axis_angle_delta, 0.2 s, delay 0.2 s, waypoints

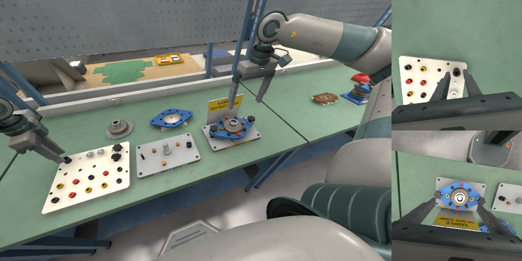R 500 -377 195, 0 0 -100, 0 100 0, 128. L 589 420 48, 0 0 -100, 97 26 0, 40. Base. Camera 130 -26 528, 63 -22 -74, -33 -95 0

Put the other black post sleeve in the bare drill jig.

right position: 0.0 0.0 0.0; rotation: 0.33 0.94 0.01 0.4
left position: 0.0 -0.2 -1.3; rotation: 0.36 0.93 0.10 0.2; gripper: 3.9
base: 0.0 0.0 0.0
